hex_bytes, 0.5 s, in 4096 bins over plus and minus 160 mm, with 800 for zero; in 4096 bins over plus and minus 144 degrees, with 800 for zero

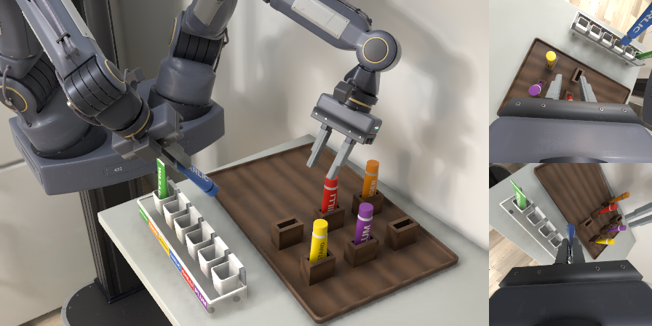R -120 551 838, 47 82 32, 88 -47 -9, 8. L 133 578 859, -41 88 -26, -75 -15 65, 34. Base. Camera 782, -1 55 83, 100 2 0

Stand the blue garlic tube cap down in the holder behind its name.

75283697099176F694F4061D44D88E8696B7802B1F800800800
